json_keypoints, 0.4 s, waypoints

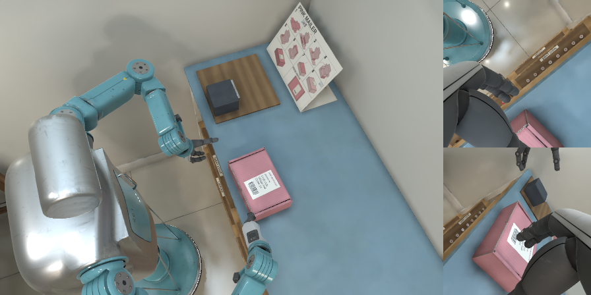R 446 -209 185, 28 3 -96, 8 100 6, 96, tips 15 -12 123, 21 104 125, 4 106 125. L 419 146 189, 86 4 -51, 52 -7 85, 93, tips 15 7 124, 21 -100 126, 4 -100 125. Base. Camera 287 -418 1354, 14 42 -90, 92 -38 -4
{"right": {"points": [412.6, -212.6, 300.5, 441.5, -266.4, 182.0, 450.3, -150.9, 188.5], "thumb": [15.0, -12.4, 122.9], "index": [21.3, 104.3, 124.7], "middle": [3.7, 105.7, 125.3]}, "left": {"points": [316.3, 140.7, 250.9, 448.2, 141.9, 237.4, 390.1, 149.3, 141.0], "thumb": [14.9, 7.3, 124.3], "index": [21.1, -100.5, 125.7], "middle": [3.6, -100.5, 125.2]}, "base": [0.0, 0.0, 0.000]}

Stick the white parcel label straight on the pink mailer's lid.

{"right": {"points": [412.9, -212.3, 300.3, 441.6, -266.2, 181.9, 450.5, -150.7, 188.3], "thumb": [15.0, -12.8, 123.3], "index": [21.2, 105.6, 124.6], "middle": [3.7, 106.0, 125.3]}, "left": {"points": [315.5, 146.5, 254.1, 448.2, 147.5, 242.0, 388.4, 155.2, 142.9], "thumb": [14.9, 12.0, 123.3], "index": [21.1, -105.7, 124.7], "middle": [3.6, -106.0, 125.2]}, "base": [0.1, 0.2, 0.000]}
